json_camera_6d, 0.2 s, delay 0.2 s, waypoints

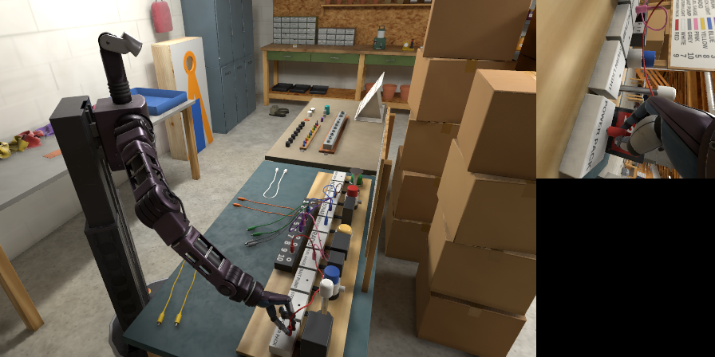R 55 393 855, 42 87 -24, 87 -31 39, 0, tips 12 31 104, 13 50 106, 5 37 53, -8 34 48, -18 34 43. Base. Camera 838, -2 -87 -50
{"arm": {"position": [0.055, 0.393, 0.855], "rotation": [-0.266, 0.369, 0.891, 0.866, -0.314, 0.389], "gripper": 0.000, "thumb": [0.012, 0.031, 0.104], "index": [0.013, 0.050, 0.106], "middle": [0.005, 0.037, 0.053], "ring": [-0.008, 0.034, 0.048], "little": [-0.018, 0.034, 0.043]}, "base": [0.000, 0.000, 0.000]}

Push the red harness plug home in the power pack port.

{"arm": {"position": [0.052, 0.402, 0.859], "rotation": [-0.263, 0.366, 0.893, 0.865, -0.320, 0.386], "gripper": 0.000, "thumb": [0.016, 0.056, 0.092], "index": [0.019, 0.024, 0.093], "middle": [0.005, 0.037, 0.053], "ring": [-0.008, 0.035, 0.047], "little": [-0.018, 0.034, 0.043]}, "base": [0.000, 0.000, 0.000]}
